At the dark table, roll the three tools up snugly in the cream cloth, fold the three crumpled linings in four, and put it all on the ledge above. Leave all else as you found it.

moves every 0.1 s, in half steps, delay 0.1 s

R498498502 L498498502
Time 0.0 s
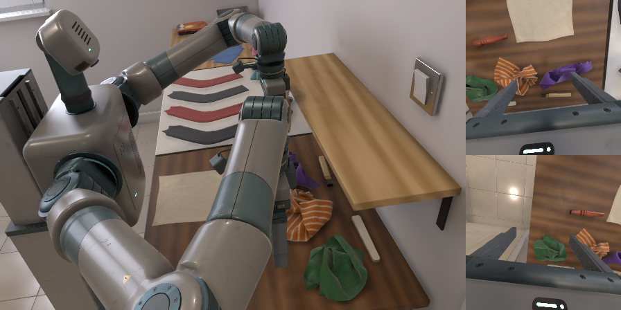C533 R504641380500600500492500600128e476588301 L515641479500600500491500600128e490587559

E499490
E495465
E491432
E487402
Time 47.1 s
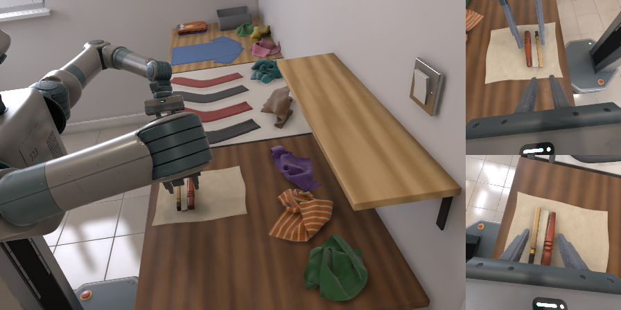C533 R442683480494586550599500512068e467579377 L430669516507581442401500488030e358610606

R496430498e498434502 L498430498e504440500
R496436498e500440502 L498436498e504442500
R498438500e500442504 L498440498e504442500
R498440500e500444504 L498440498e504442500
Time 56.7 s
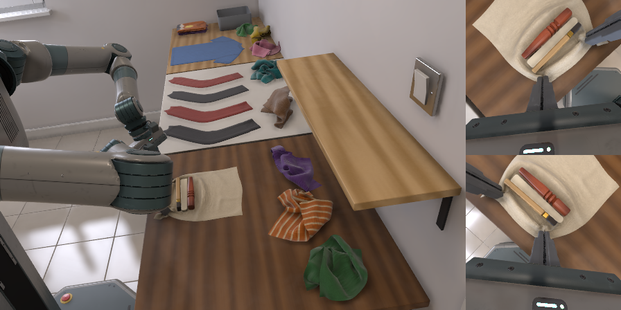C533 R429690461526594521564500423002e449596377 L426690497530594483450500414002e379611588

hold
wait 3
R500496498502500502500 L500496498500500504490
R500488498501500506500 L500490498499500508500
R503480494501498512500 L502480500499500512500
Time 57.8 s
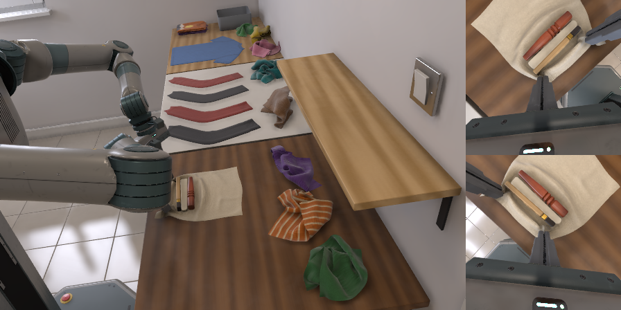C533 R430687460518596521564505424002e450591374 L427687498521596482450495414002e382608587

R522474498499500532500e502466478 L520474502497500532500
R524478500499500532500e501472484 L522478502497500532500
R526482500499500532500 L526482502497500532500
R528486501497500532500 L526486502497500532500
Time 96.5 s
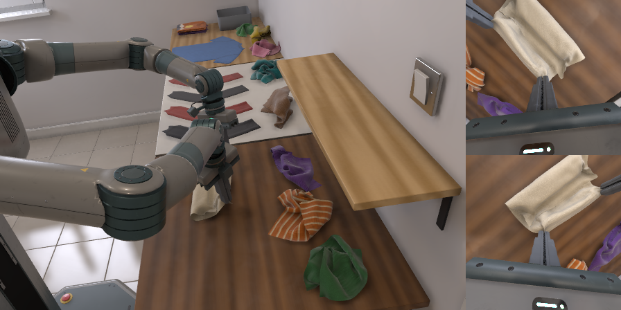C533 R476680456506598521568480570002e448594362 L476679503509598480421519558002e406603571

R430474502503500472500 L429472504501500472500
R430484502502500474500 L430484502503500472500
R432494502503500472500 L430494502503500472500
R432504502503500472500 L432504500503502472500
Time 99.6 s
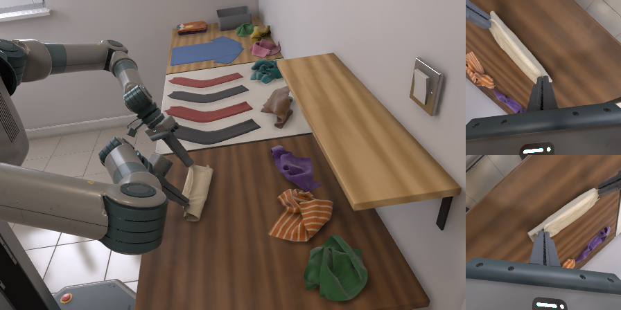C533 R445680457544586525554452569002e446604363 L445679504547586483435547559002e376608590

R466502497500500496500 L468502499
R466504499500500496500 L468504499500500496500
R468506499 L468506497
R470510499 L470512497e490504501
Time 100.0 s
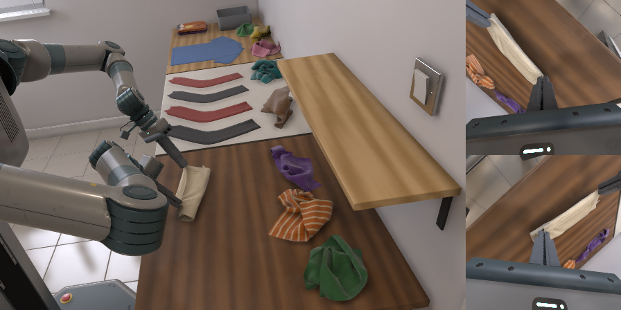C533 R440681457546585525553451569002e445607365 L440680504549585483436549559002e372609591

R472514497 L472516497
R474516498 L474520498
R478518498 L478518498
R482516498 L484516497
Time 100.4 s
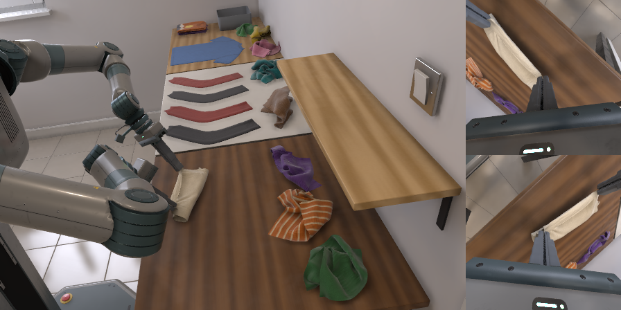C533 R436683457546585525553450569002e444610367 L436683504550585483436549559002e370610592

R488512499 L488512497
hold
R496502498
hold
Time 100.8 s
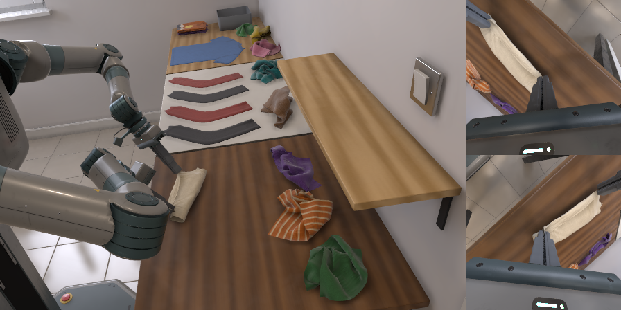C533 R434685457546585525553450569002e444613368 L434685504550585483436549559002e369612592

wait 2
R496502498 L498502500
R494506499 L498506500
R492510499 L496510500
R492512499 L496512498
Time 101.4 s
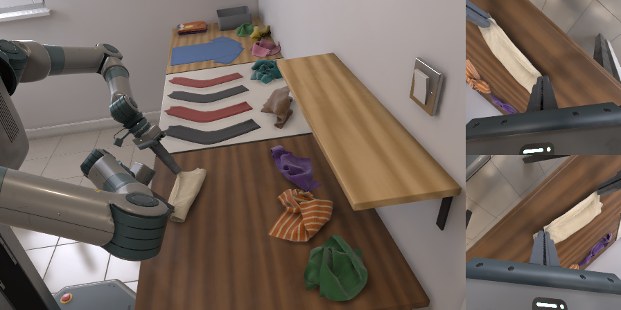C533 R434686457546585525553450569002e443613368 L434686504550585483436549559002e368612592

R492512499 L496512498
R492512497 L498512498
hold
L498504498
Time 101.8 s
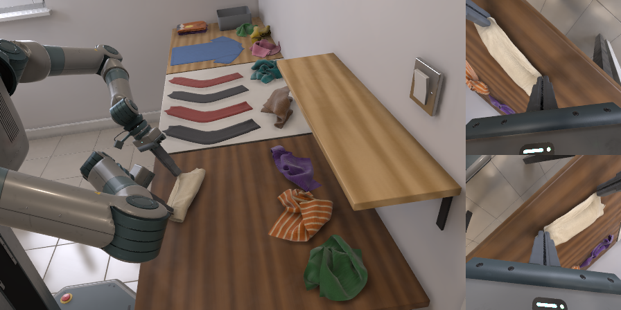C533 R433688457546585525553450569002e443615368 L434688504550585483436549559002e368613591

hold
hold
hold
R496500496500500500514 L496498502502500500514
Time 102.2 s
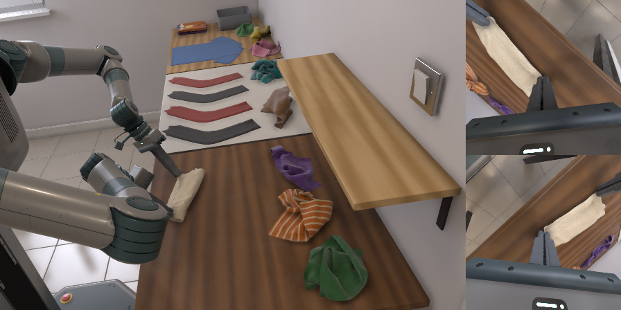C533 R432688457546585525553450569002e443616368 L434689504550585483436549559002e368613591

R495500493500500500515 L493496505502500500515
R491500489500498504500 L489496509500500504500
R483498486499498512500 L483496513499500512500
R473496484496498520500 L473494514498500518500
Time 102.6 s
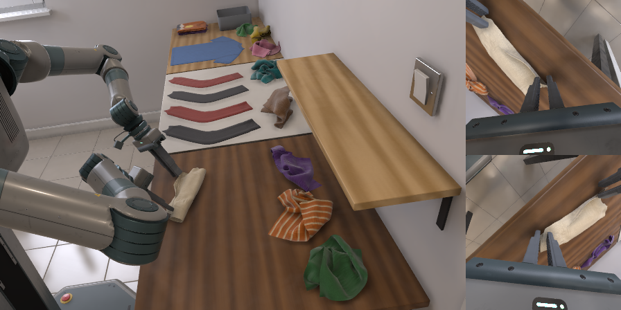C533 R432688457546585526553451569016e443616368 L433688505548586483435548559017e367613592

R467492483496500524505 L469490511498500522503
R473488484498502524500e506476480 L471488513498498524500
R479488484502506524503e504476474 L479488514496494524500
R487488485504510520500e501484470 L487488515492490519500
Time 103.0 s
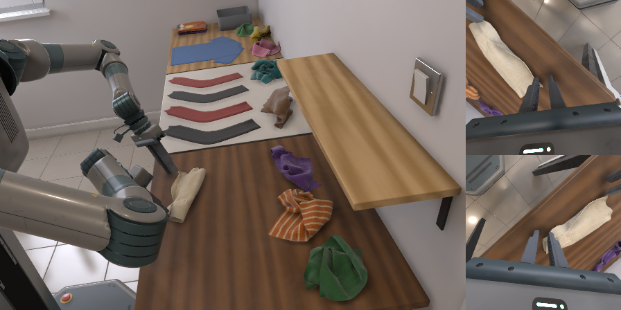C533 R427688454534591524559459569025e443613365 L428687507538591482430541558020e367609594

R495488488506516519503 L493488515490486517500
R499488488509518517500 L495488516491484515500
R499490486509520517503 L497488516491482515503
R499490486509520517500 L497488516491482515500
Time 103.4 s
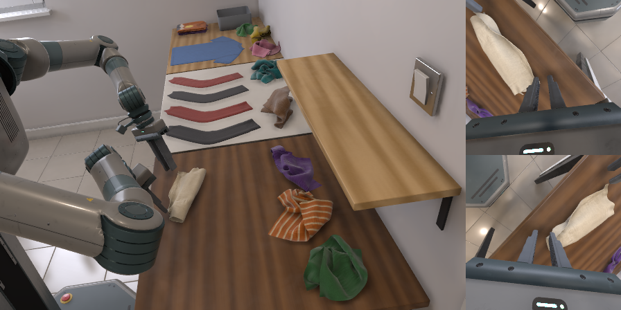C533 R426686452526593525569464563031e443611360 L427686510530593480422536550020e366605595

R499490486509520517504 L499488514489482515500
R501488486509520515500 L499488514489482515500
R501488486509522515503 L497488514489482515504
R501488488511522515500 L497488516491482515500
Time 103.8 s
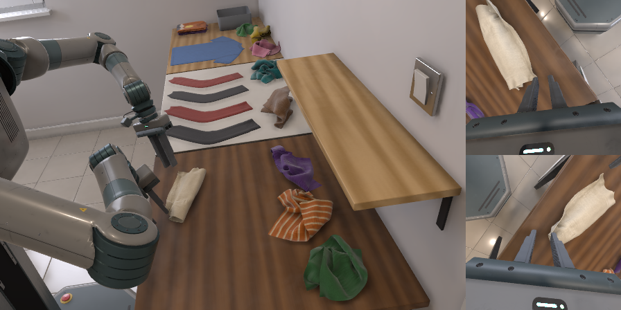C533 R427684450521594526579468552038e442612354 L427684513524594477414532540024e364602596

R501488486511520517503 L497488516491482513500
R503488486509520517500 L499488514491482513500
R503488486509520517503 L499488514489482515500
R503488488509520515500 L499488514489482515500
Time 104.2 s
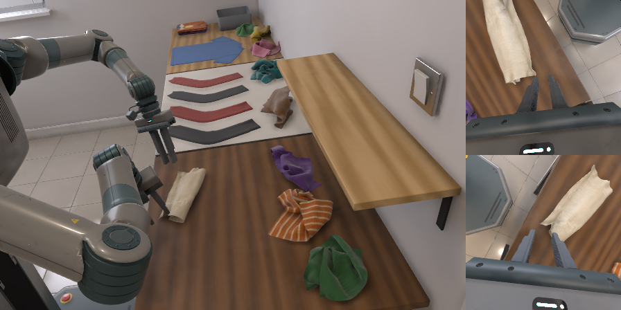C533 R427683448515594529587473541044e440612348 L427683515519595474408526529024e363600597

R503488488509520515503 L499488514489482515503
R503488488509520515500 L499486512491482513500
R503488488509520517504 L499486510491482513500
R505488488509520517500 L499486512491482515500
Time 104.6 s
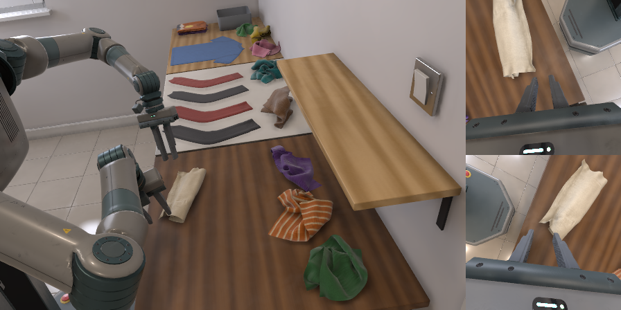C533 R428681446510594532593480529051e438613342 L427681518514594470404520518027e361598598

R507488489511520515503 L499488512489482515500
R507488489509522515500 L499488512489482515500
R507486489509522515503e489496469 L499486510489482515500
R507486489509520517500e489494471 L499486510489482513503
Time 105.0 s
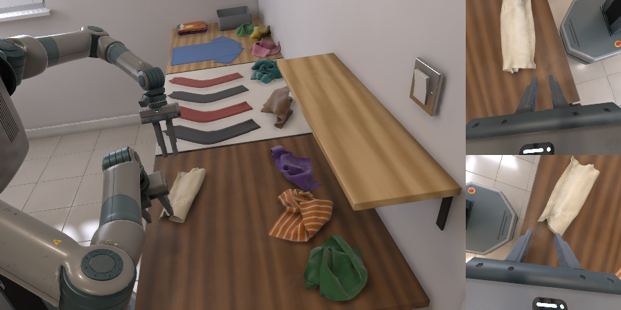C533 R429679445506593536598487517057e435613337 L427679520509593465401512507027e360596599

R509486489509520517500e489494469 L501486510491482513500
R509488491509518515500e488496473 L499486508491484513500
R507490493507516513503 L499488506493486511500
R507492495507512509500 L500490504493488509500
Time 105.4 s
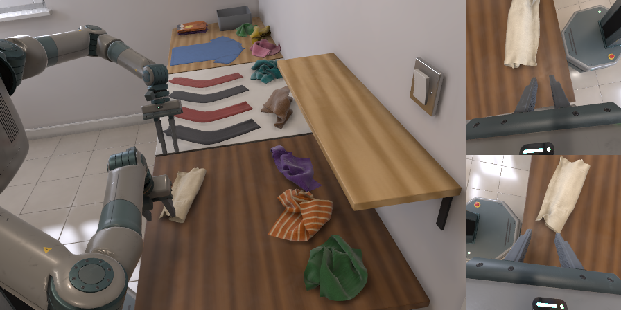C533 R431677443502592540600496506060e433612332 L427677522505592461400504496030e358595600

R505492494505510507500 L500492504495492506500
L500494502498494504500
hold
hold
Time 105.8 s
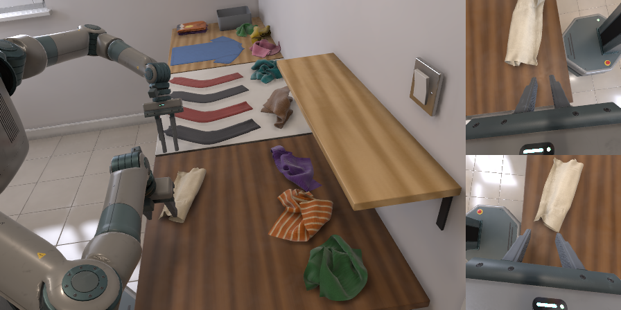C533 R432676443501591542600499500060e432612329 L427676523504591458400500491030e358595600

hold
R503498492500502500500 L506498480504502498505e523502494
R507496485500504500496 L512496461508506499516e545510486
R514492475500508500500 L522496434514510497500e577522473
R519490466500512500495 L530494414518512496515e602532457
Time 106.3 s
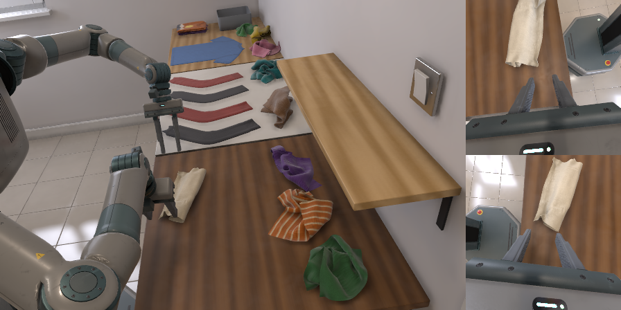C533 R432676442501591542600499499055e432612329 L428676521504591460400501492046e360595599

R526488454500516500500 L540494395525514494500e630536439
R531486447500518500496 L545494384529518493516e652534419
R535484443500520500500 L545494384533518493500
R537484441500520500495 L542494393533520493516
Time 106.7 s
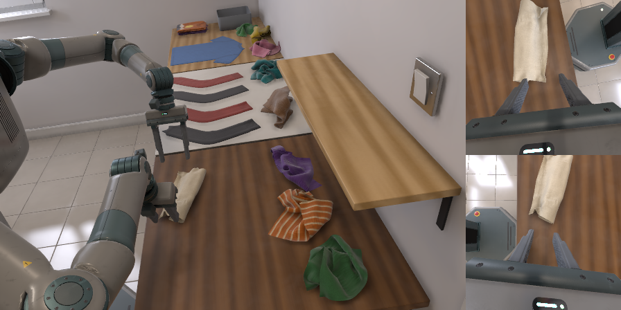C533 R436675436504591542600500491046e429610323 L434676505503596471400504500077e379600591

R539486441500520500500 L534496411535520493500
R539486441500520500500 L531496428533520491507
R539486443500524500500 L525498448529518493500
R539488443500526500500 L519504464523514494500
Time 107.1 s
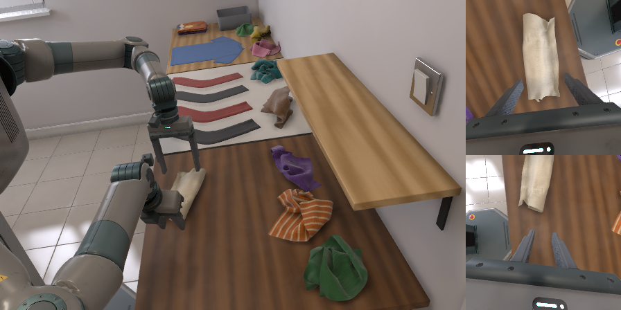C533 R443672426508591541598500480041e424607315 L440675490505599489401506513100e402603574

R537490449500528500500 L512512477
R532490457500528500500 L507520487
R525492466500524500500 L505522494
R518494476498518500500 L502520498
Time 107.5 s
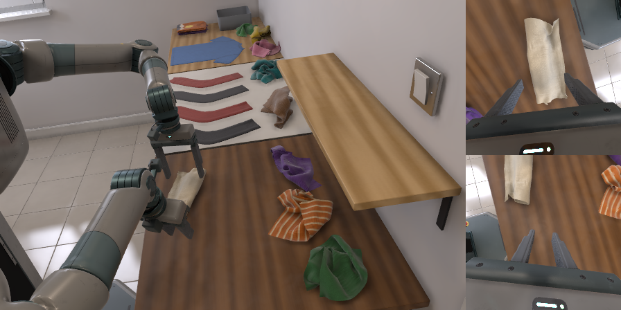C533 R448671418514591540595500467041e420605308 L443676485507600498402507519100e410604565

R511496485 L500514500
R507496495500506500500
hold
R498498500 L498498500
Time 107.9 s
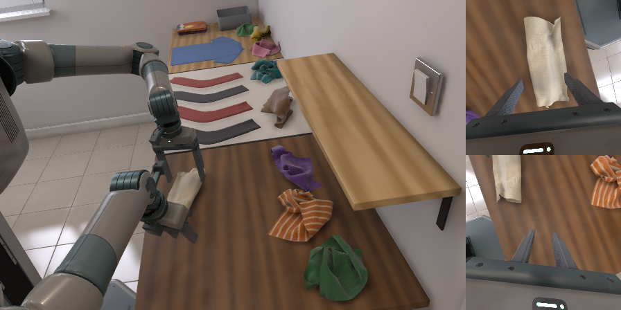C533 R452670414517591538591500458041e418604307 L444680484507600499402507519100e410606565

hold
hold
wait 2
R498498504 L500498502
hold
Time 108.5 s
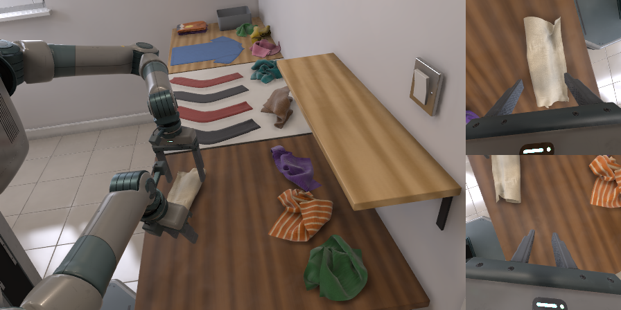C533 R452670414518591538591501458041e418605306 L444680484507600499402507519100e410606565

hold
L498498502
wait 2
L498502500
L498508500
